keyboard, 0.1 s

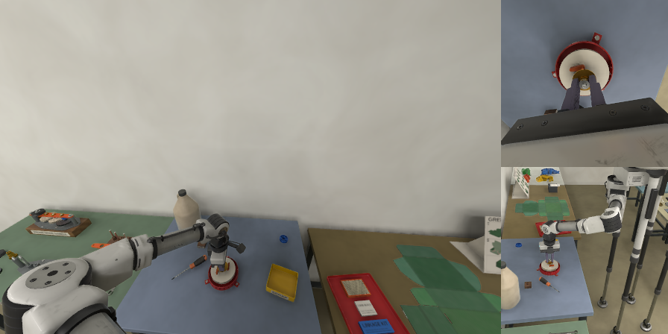R -114 677 396, 0 100 0, -2 0 -100, 19. Base. Camera 748, 0 49 87, 100 0 0

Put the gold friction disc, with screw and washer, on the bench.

> r1 q2 x19
